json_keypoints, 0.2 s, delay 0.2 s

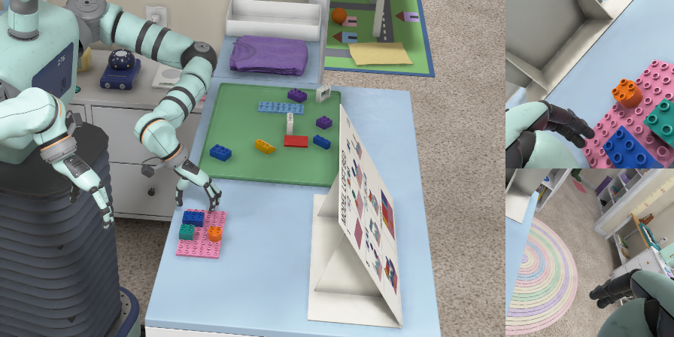R 413 -392 271, 0 0 -100, 93 -38 0, 81, tips 13 -10 103, 18 89 104, 3 90 105. L 483 -44 42, -1 -3 -100, -99 -17 1, 63, tips 13 -1 104, 18 -76 105, 3 -77 105. Base. Camera 1026 -1397 1204, -23 77 -59, 95 31 3
{"right": {"points": [413.3, -392.3, 391.3, 366.6, -372.9, 271.4, 459.8, -410.7, 271.2], "thumb": [12.7, -10.4, 103.3], "index": [17.8, 89.0, 104.3], "middle": [3.4, 89.6, 105.3]}, "left": {"points": [483.9, -40.8, 161.6, 442.0, -50.9, 42.3, 523.4, -36.9, 41.1], "thumb": [12.6, -1.4, 104.1], "index": [17.9, -76.4, 105.1], "middle": [2.8, -76.9, 104.7]}, "base": [0.0, 0.0, 0.000]}

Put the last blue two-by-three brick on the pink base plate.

{"right": {"points": [413.3, -390.7, 391.6, 366.6, -371.6, 271.7, 459.8, -409.4, 271.6], "thumb": [12.6, -10.3, 103.3]}, "left": {"points": [470.3, 68.8, 164.9, 428.2, 68.5, 45.3, 510.3, 66.3, 44.6], "thumb": [12.7, -1.4, 104.1], "index": [17.9, -76.5, 105.0], "middle": [2.9, -76.8, 104.7]}, "base": [-0.1, -0.1, 0.000]}
